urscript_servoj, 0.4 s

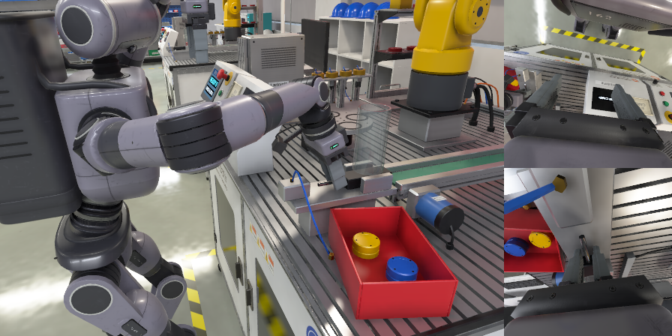R joints 123 60 -117 102 -87 73 -140, 504 -339 112, 35 0 -94, 0 100 -1, 21. L joints 150 -3 -95 68 -30 103 -104, 273 -52 355, 0 0 -100, 0 100 0, 94. Torso joints 354. Camera 136 -955 468, 25 87 -42, 96 -29 -3
servoj([2.1527, 1.0441, -2.0507, 1.7758, -1.5205, 1.2705, -2.4492]) # right
rq_move(198) # right
servoj([2.6186, -0.0551, -1.6611, 1.1953, -0.5323, 1.8019, -1.8076]) # left
rq_move(0) # left
set_torso([0.354])

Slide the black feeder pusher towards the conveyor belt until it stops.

servoj([2.1256, 0.9932, -2.0537, 1.6939, -1.5151, 1.2296, -2.4816]) # right
servoj([2.6151, -0.0559, -1.6627, 1.1928, -0.5335, 1.8019, -1.8098]) # left
